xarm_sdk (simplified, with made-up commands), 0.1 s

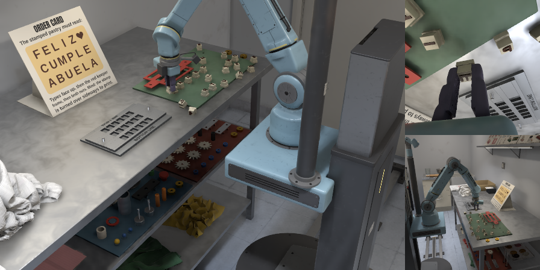R 490 42 910, -1 -1 -100, -93 36 1, 17. Base. Camera -457 1304 1739, 46 -70 -55, -84 -54 -1
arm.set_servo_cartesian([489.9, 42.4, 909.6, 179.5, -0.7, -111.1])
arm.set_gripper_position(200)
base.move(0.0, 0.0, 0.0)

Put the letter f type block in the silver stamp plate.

arm.set_servo_cartesian([495.3, 64.3, 923.6, 179.5, -0.7, -108.1])
arm.set_gripper_position(123)
base.move(0.0, -0.3, 0.0)
